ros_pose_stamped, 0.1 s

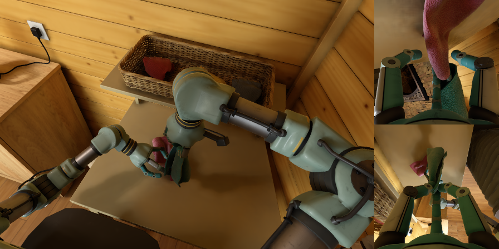R 433 -99 368, 13 11 -99, -81 58 -5, 4, tips 0 -9 147, 5 7 145, -11 6 147. L 484 -32 85, 2 -83 -56, 100 -1 5, 66, tips 0 41 147, 36 -20 146, -35 -20 146. Base. Camera 118 -174 874, 60 13 -79, 29 -95 7
right_pose: {position: {x: 0.4326, y: -0.0994, z: 0.3680}, orientation: {x: -0.459, y: 0.885, z: 0.017, w: 0.084}}
right_gripper: {position: 0.0044}
right_thumb: {thumb_x: 0.0000, thumb_y: -0.0093, thumb_z: 0.1472}
right_index: {index_x: 0.0052, index_y: 0.0075, index_z: 0.1453}
right_middle: {middle_x: -0.0107, middle_y: 0.0059, middle_z: 0.1472}
left_pose: {position: {x: 0.4838, y: -0.0318, z: 0.0853}, orientation: {x: 0.637, y: 0.613, z: -0.314, w: 0.345}}
left_gripper: {position: 0.0659}
left_thumb: {thumb_x: 0.0000, thumb_y: 0.0411, thumb_z: 0.1466}
left_index: {index_x: 0.0357, index_y: -0.0200, index_z: 0.1462}
left_middle: {middle_x: -0.0355, middle_y: -0.0203, middle_z: 0.1463}
base: {forward: 0.0000, left: 0.0000, turn_left: 0.000}

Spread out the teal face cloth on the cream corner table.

right_pose: {position: {x: 0.4325, y: -0.0993, z: 0.3681}, orientation: {x: -0.459, y: 0.884, z: 0.017, w: 0.083}}
right_gripper: {position: 0.0000}
right_thumb: {thumb_x: 0.0000, thumb_y: -0.0043, thumb_z: 0.1442}
right_index: {index_x: 0.0036, index_y: 0.0027, index_z: 0.1436}
right_middle: {middle_x: -0.0047, middle_y: 0.0031, middle_z: 0.1444}
left_pose: {position: {x: 0.4848, y: -0.0424, z: 0.0799}, orientation: {x: 0.637, y: 0.614, z: -0.313, w: 0.346}}
left_gripper: {position: 0.0663}
left_thumb: {thumb_x: 0.0000, thumb_y: 0.0404, thumb_z: 0.1466}
left_index: {index_x: 0.0359, index_y: -0.0201, index_z: 0.1462}
left_middle: {middle_x: -0.0358, middle_y: -0.0203, middle_z: 0.1464}
base: {forward: 0.0002, left: 0.0000, turn_left: 0.000}
